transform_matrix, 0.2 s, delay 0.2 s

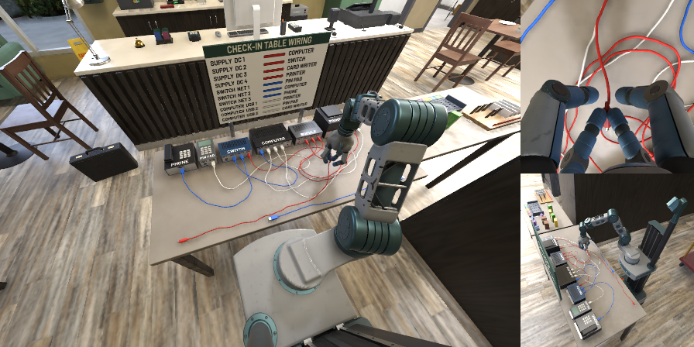R 427 -343 93, -2 2 -100, 100 9 -2, 23, tips 0 -28 158, 28 0 158, 0 13 159, -14 0 159. Base. Head -17 54. Camera 10 141 719, 56 -17 -81, -30 -95 0
matrix: -0.086 0.996 -0.018 0.427 0.996 0.086 0.016 -0.343 0.017 -0.017 -1.000 0.093; gripper: 0.023; thumb: 0.000 -0.028 0.158; index: 0.028 0.000 0.158; middle: 0.000 0.013 0.159; ring: -0.014 0.000 0.159
base: 0.000 0.000 0.000
head: -0.301 0.941

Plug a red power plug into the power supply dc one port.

matrix: -0.517 0.855 -0.036 0.511 0.855 0.518 0.008 -0.302 0.026 -0.026 -0.999 0.072; gripper: 0.008; thumb: 0.000 -0.028 0.157; middle: 0.000 0.001 0.153; ring: -0.003 0.000 0.154
head: -0.300 0.941
